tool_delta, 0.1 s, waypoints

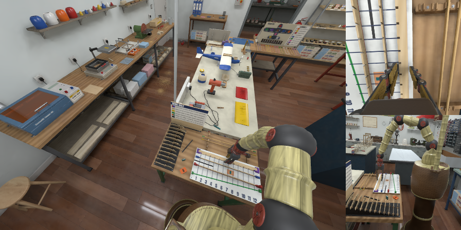R 445 991 322, 0 100 0, 33 0 94, 37. Base. Camera 1040, 0 78 62, 100 0 0

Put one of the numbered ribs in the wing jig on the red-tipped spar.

R511499467499500501480 B500501500
